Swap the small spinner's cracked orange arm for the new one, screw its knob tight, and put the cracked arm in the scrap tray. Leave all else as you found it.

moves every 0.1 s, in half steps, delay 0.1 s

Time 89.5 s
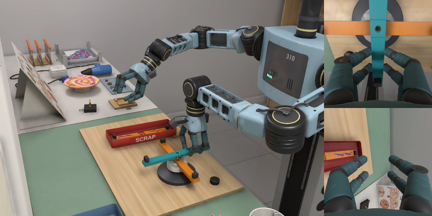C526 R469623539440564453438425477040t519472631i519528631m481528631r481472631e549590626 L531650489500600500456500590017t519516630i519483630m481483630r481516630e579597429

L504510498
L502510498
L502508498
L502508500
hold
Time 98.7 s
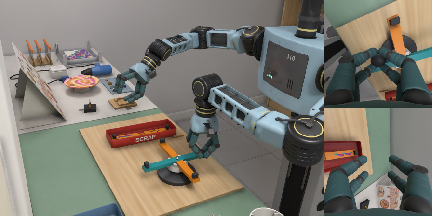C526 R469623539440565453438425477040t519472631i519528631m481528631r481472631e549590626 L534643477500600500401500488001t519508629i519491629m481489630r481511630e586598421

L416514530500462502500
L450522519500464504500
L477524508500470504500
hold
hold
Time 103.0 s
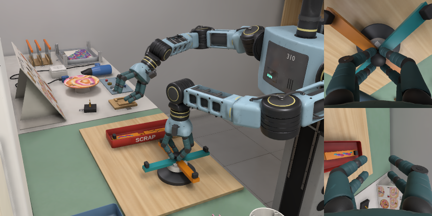C526 R469623539440564453438425477040t519472631i519528631m481528631r481472631e549590626 L518650483499600500591501459004t519510630i519489630m481489630r481512631e576589432

Lt499499500i500502499m500502499r500497499
Lt499500500m500502499
L502504498500500498500i500501499m500501499r500498499
L502504498500496498500t499503501i500498500m500499500r500501500
L502502498500490500500t499508501i500494501m500494501r500505501
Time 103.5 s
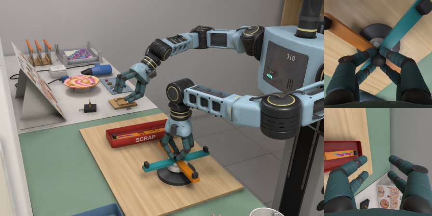C526 R469623539440564453438425477040t519472631i519528631m481528631r481472631e549590626 L518651483500600500589500454004t519510630i519489630m481488630r481512630e576589432

L502502498500484500500t499510501i500491501m500492501r500508501
L504502498500474500500t499510501i500491501m500492501r500508501
L504500498500442500500t500506500i500493500r500506500
L504498500500406500500t500502500i500497500r500503500
L502498500500378500500r500501500
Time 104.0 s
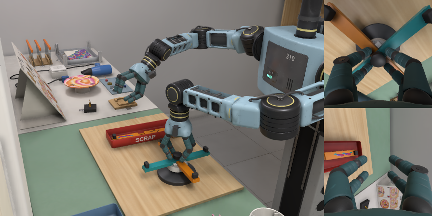C526 R469623539440564453438425477040t519472631i519528631m481528631r481472631e549590626 L518651482500600500597500475025t518521631i519480631m481480631r481520631e576590433

L502498500500368500500
L502500498500364502500
L502498498500364502500
L504498498500362502500e502518502
L504498498500362500500
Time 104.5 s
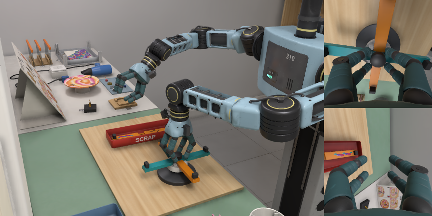C526 R469623539440564453438425477040t519472631i519528631m481528631r481472631e549590626 L518651483500600500577500564025t518521631i519479631m481479631r481521631e576591433

L504500498500362500500
L502500498500362500500
L502500500500362500500
L502500500500362500500
L502498500500364500500
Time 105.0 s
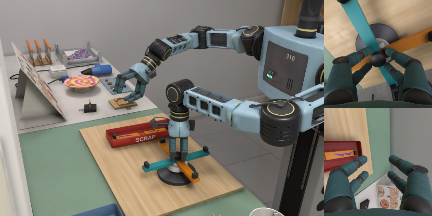C526 R469623539440564453438425477040t519472631i519528631m481528631r481472631e549590626 L518651483500600500489500599025t518521631i519479631m481479631r481521631e576594433

L502498498498364500500
L502498498498364500500
L504500498498362500500
L504500498500362500500
L502500498500362500500
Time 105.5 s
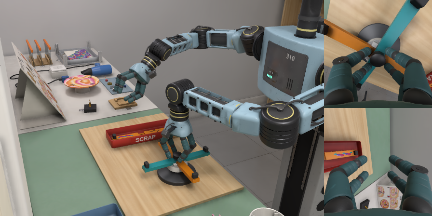C526 R469623539440564453438425477040t519472631i519528631m481528631r481472631e549590626 L518651483500600500411500546025t518521631i519479631m481479631r481521631e577596433

L502500498500362500500
L502500500500362500500
L502498500498362500500
L504498500498364500500
L504498498500364500500
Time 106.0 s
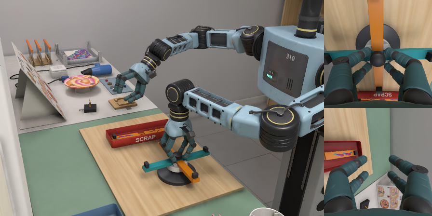C526 R469623539440564453438425477040t519472631i519528631m481528631r481472631e549590626 L518651483500600500413500451025t518521631i519479631m481479631r481521631e577599434

L502498498500364502500
L502500498500362500500
L502500500500362500500
L502500500500362500500
L502498500500370500500e503524512
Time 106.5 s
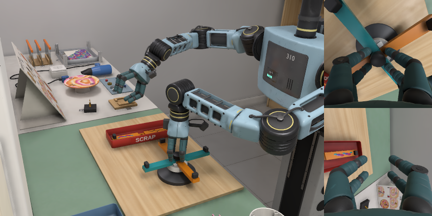C526 R469623539440564453438425477040t519472631i519528631m481528631r481472631e549590626 L518651483500600500492500400025t518521631i519479631m481479631r481521631e578602435

L504500498500406500500
L504500498500448500500
hold
L502498498
hold
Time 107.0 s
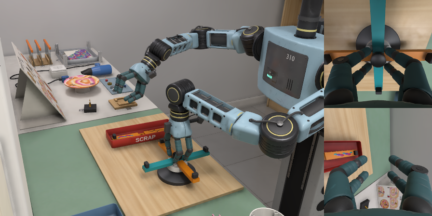C526 R469623539440564453438425477040t519472631i519528631m481528631r481472631e549590626 L518651483500600500542500409025t518521631i519479631m481479631r481521631e578605436

hold
Lt500495500i500505500m500506500r500494500
L502498498
Lt500495500i500505500m500506500r500494500
Lt500495500i500505500m500505500r500494500
Lt500498499i500502499m500504499r500497499
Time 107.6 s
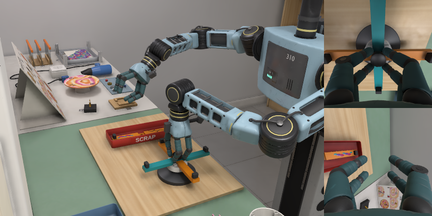C526 R469623539440564453438425477040t519472631i519528631m481528631r481472631e549590626 L518651483500600500542500409016t518516631i519484631m481485631r481516631e578605436

Lt500494498i500509497m500510497r500491497
Lt500491496i500514494m500514494r500486494
Lt500493497i500511496m500511495r500489495
L502498498500524500500t500493497i500511496m500511495r500490496
L502498498500566500500t500493497
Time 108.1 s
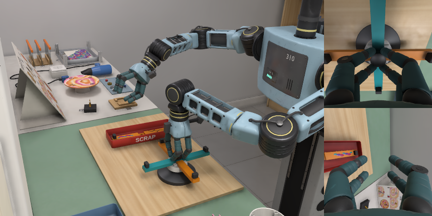C526 R469623539440565453438425477040t519472631i519528631m481528631r481472631e549590626 L518651482500600500542500409008t519512630i519488630m481490630r481510630e578605436

L502498498500606500500i500512495
L504498498500628500500r500490496
L504498498500636502500t499492497i500514494m500512494r500487494
L502496498502638500500t499491497i500515493m500514493r500486493
L502496498500640500500t499491496i500516492m500515492r500485492
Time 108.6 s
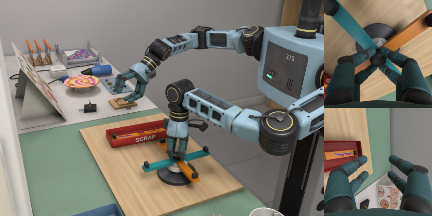C526 R469623539440564453438425477040t519472631i519528631m481528631r481472631e549590626 L518651483500600500467500406006t519511629i519488630m481491630r481509630e578602435

L502496498500640500500r500486493
L502496498500640500500
L502496498502640500500
L502496498502640500500
L502496498502640500500
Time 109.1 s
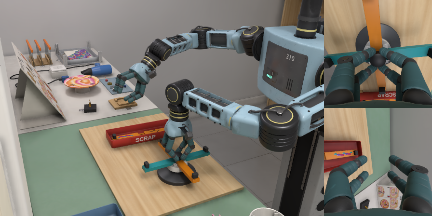C526 R469623539440564453438425477040t519472631i519528631m481528631r481472631e549590626 L518651483500600500403500477006t519510629i519488630m481492629r481508629e577598434

L502496496500640502500
L502496496500640502500
L502496496500640500500
L500496496500638500500
L500496498502638500500
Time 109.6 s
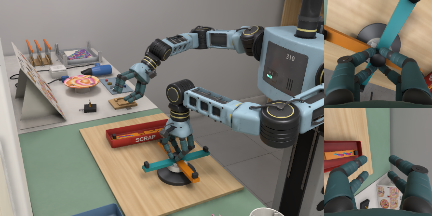C526 R469623539440564453438425477040t519472631i519528631m481528631r481472631e549590626 L518651483500600499428501570006t519510629i519489630m481492629r481508629e577595433

L500496498502640500500
L500496498502640500500
L500496498500640500500
L500496498500640500500
L500496498502640500500
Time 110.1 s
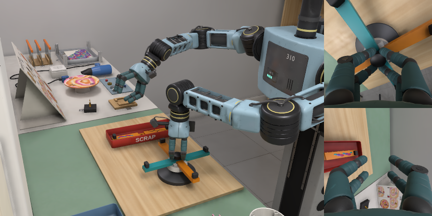C526 R469623539440564453438425477040t519472631i519528631m481528631r481472631e549590626 L518651482500600500520500598005t519510629i519489630m481492629r481508629e576593433

L500496500502640500500
L500496500502638500500
L500496500500638500500
L500496500500640500500
L502496500500640500500
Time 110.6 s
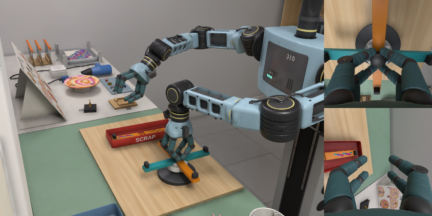C526 R469623539440564453438425477040t519472631i519528631m481528631r481472631e549590626 L518652482500600500593500537005t519510629i519489629m481492629r481508629e576591433

L502496500502640500500
L502496500502616500500
L502496500500574500500
hold
hold
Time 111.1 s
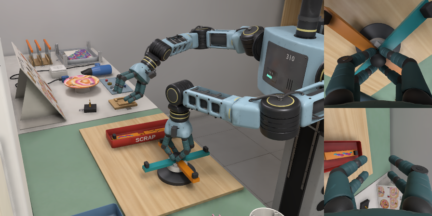C526 R469623539440564453438425477040t519472631i519528631m481528631r481472631e549590626 L518652482500600500591500459005t519510629i519489629m481492629r481508629e576589432

hold
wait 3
L502496500500496500500t500496498i500508497m500507497r500493497
L502494500500490500500t500499500i500499500m500501500r500501500
L502494500500484500500t500502500i500498500m500498500r500502500
L504496500500474500500t500504500i500496500m500496500r500503500
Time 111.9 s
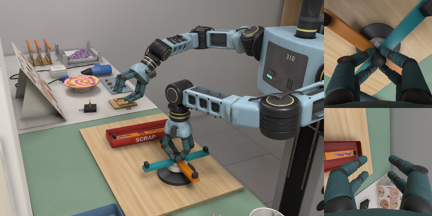C526 R469623539440564453438425477040t519472631i519528631m481528631r481472631e549590626 L517651482500600500592500460008t520512630i519488630m481491630r481510630e576589433

L504496500500442502500t499507500i500493500m500491500r500507500
L504496500500406502500t499508501i500492501m500489501r500510501
L504498498500378500500t499507501m500489501r500511501
L502500498500366500500t499503501i500497501m500495501
L502500498500364500500r500502501
